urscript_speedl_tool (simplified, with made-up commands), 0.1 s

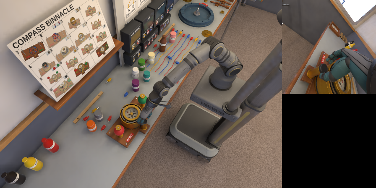R 35 943 426, -2 100 -1, -74 -2 -67, 40, tips 13 13 105, 20 65 105, 6 65 106. Base. Camera 1069, 1 85 53, 100 -1 0

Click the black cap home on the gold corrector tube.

speedl(in_tool([0.012, -0.046, -0.149, 0.00, 0.00, 0.00]), a=5)
rq_move(121)
set_thumb([0.000, 0.000, 0.000])
set_index([0.000, 0.000, 0.000])
set_middle([0.000, 0.000, 0.000])
set_base([0.000, 0.000, 0.00])
